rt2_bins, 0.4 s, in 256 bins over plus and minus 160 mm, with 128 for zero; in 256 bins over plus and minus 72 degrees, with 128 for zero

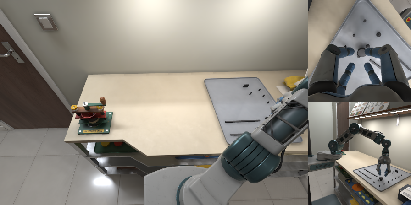R 418 -533 82, 0 0 -100, 10 99 0, 46, tips 0 -33 158, 32 0 158, 0 32 158, -33 0 158. Base. Head -3 52. Camera 15 159 733, 62 -3 -78, -5 -100 0

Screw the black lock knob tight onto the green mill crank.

0 126 132 121 128 128 101 183 128 128 128 128 128 128 128 128 128 128 128 128 128 128 128 128 128
